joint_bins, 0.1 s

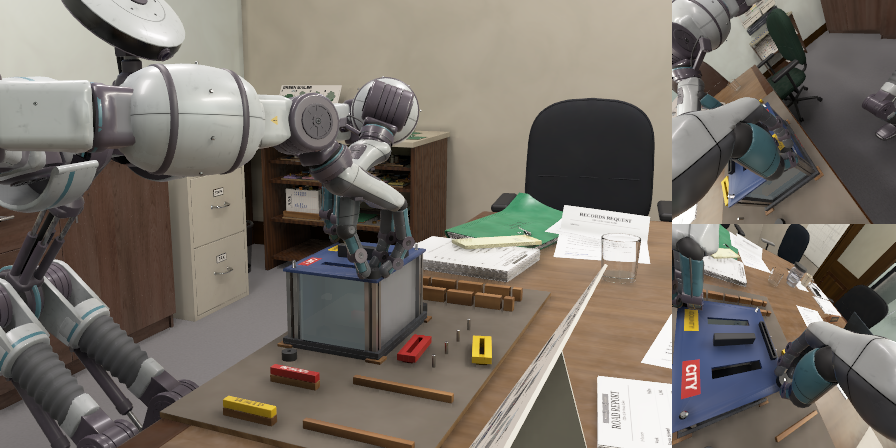R joints 143 53 -105 114 89 -49 16, 723 -113 912, 0 0 -100, 68 73 0, 10, tips 12 42 152, 34 68 153, 9 76 155. L joints 123 54 -79 119 112 -67 -35, 590 80 913, 1 0 -100, 13 99 0, 7, tips 33 -45 152, 36 -77 155, 7 -68 152. Torso joints 276. Base. Camera 1177 -1154 1223, -43 88 -21, 90 44 -1

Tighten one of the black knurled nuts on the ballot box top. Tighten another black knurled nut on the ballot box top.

128 128 128 128 128 128 128 22 126 125 128 128 129 128 128 130 128 128 128 128 128 128 128 128 16 129 130 128 128 126 128 128 127 128 128 128 128 128
